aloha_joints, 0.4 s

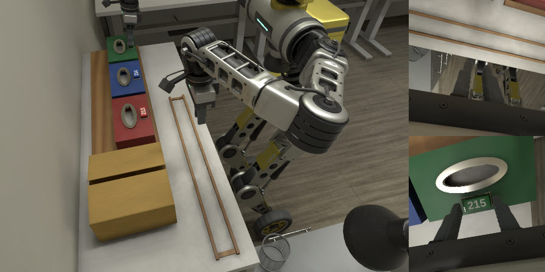R joints 107 66 -112 90 93 -75 24, 495 -398 109, 18 0 -98, -2 -100 0, 50. L joints 108 55 -94 121 105 -94 66, 361 200 182, 0 0 -100, -1 -100 0, 19. Torso joints 374. Base. Camera 505 737 711, -19 -65 -74, -96 28 0
[1.887, 0.962, -1.636, 2.115, 1.828, -1.644, 1.145, 0.17, 1.867, 1.150, -1.947, 1.564, 1.620, -1.305, 0.422, 0.45, 0.374, 0.000, 0.000, 0.000]

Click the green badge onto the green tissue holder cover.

[1.887, 0.962, -1.636, 2.115, 1.828, -1.644, 1.146, 0.17, 1.974, 1.247, -1.882, 1.602, 1.637, -1.473, 0.365, 0.45, 0.374, 0.000, 0.000, 0.000]
